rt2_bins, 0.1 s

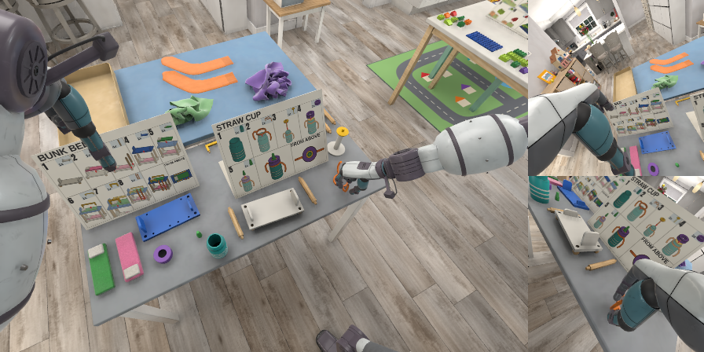R 438 -416 42, -1 0 -100, 98 21 -1, 11, tips 22 36 153, 23 80 155, 8 54 93. L 733 162 546, 0 0 -100, -100 0 0, 83, tips 22 14 152, 22 -126 154, 8 -55 93. Camera 312 146 896, 38 -37 -85, -69 -72 1

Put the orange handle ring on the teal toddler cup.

0 128 128 128 128 128 128 231 128 129 128 128 128 128 128 128 128 128 128 128 128 128 128 77 128 128 128 128 128 128 128 128 128
